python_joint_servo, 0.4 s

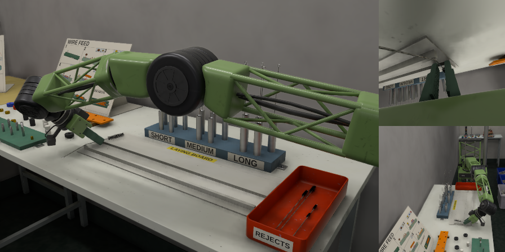R joints -10 77 30 -41 93 -62, 1141 32 792, -16 -69 -71, 98 -22 0, 14. Torso joints 562. Base. Camera 292 669 1206, 58 -74 -33, -79 -62 -1
arm.servo_j([-0.175, 1.341, 0.526, -0.710, 1.625, -1.088])
arm.gripper.move(0.014)
torso.move(0.562)
base.move(0.000, 0.000, 0.000)

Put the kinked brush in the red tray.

arm.servo_j([-0.175, 1.342, 0.527, -0.710, 1.623, -1.086])
arm.gripper.move(0.000)
